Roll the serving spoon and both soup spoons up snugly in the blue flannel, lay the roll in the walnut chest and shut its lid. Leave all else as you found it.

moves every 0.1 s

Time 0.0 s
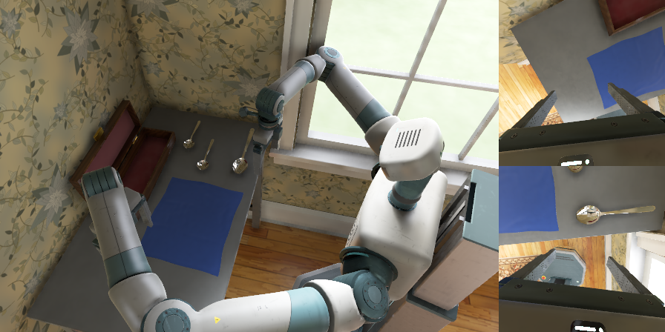C551 R521745460500600500546500589128e576688521 L426724367500600500546500589128e471670292

R501500499 L501501499
B501504500
B503513501
L500501497 B506527502
R498500495 B509540503
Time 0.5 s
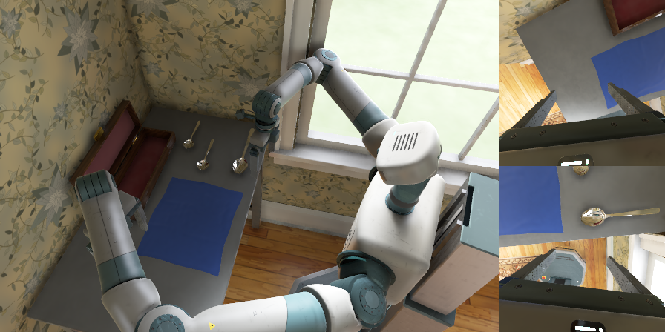C551 R518745457500600500546501589128e572688517 L423724364500600499546501589128e468670288

B512551504
B514558505
B514563506
B514563505
B514560505
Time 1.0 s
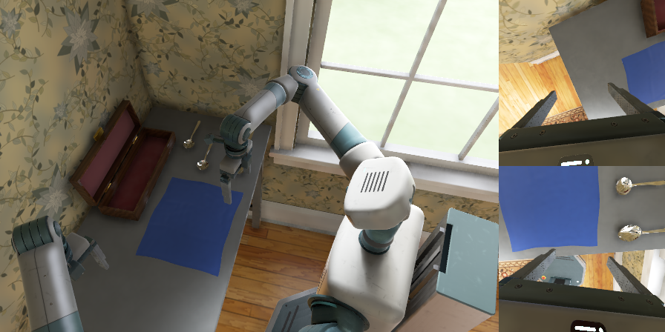C551 R494745428500600500544500590128e550688493 L401724333500600500544500590128e449670262

B513554504
B510545504
B508534503
B505520502
hold
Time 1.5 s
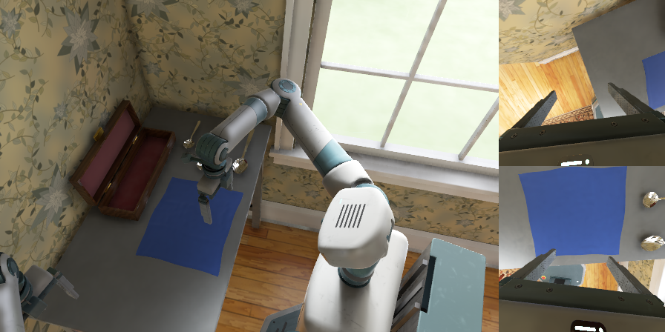C551 R481745412500600500544500590128e535688476 L389724317500600500544500590128e436670243

hold
hold
hold
hold
hold
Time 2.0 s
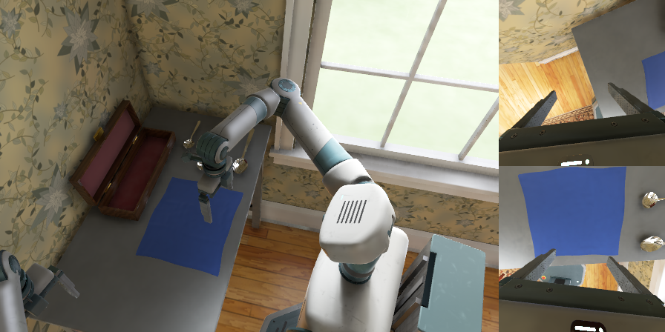C551 R481745413500600500543500590128e534688476 L389724317500600500543500590128e436670243

hold
hold
hold
hold
hold
